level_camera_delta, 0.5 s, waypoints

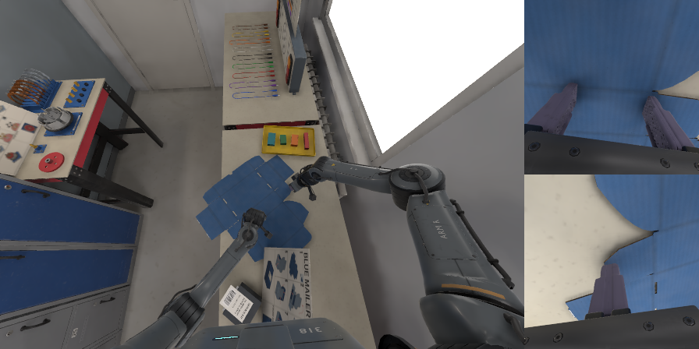R 159 878 294, -24 97 6, -78 -15 -61, 0. L -37 909 119, -3 100 6, -83 0 -55, 85. Base. Head -4 67. Camera 925, 0 92 39, 100 0 0

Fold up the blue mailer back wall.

R500500500500500500501 L500502501500500501501
